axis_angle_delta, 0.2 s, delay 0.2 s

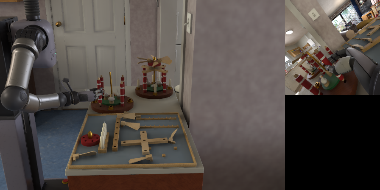R 332 -28 112, 51 86 -1, 86 -51 0, 12, tips 13 28 104, 20 52 105, 6 52 105, -8 36 47. Base. Camera 503 -1403 598, 3 94 -35, 100 -4 -1

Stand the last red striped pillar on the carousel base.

position: 0.0 -0.1 -0.4; rotation: 0.23 0.96 0.15 0.5; gripper: 0.0; thumb: 0.2 1.9 -0.7; index: -0.2 -0.9 -0.4; middle: -0.1 -0.9 -0.5; ring: 0.0 -0.1 0.1
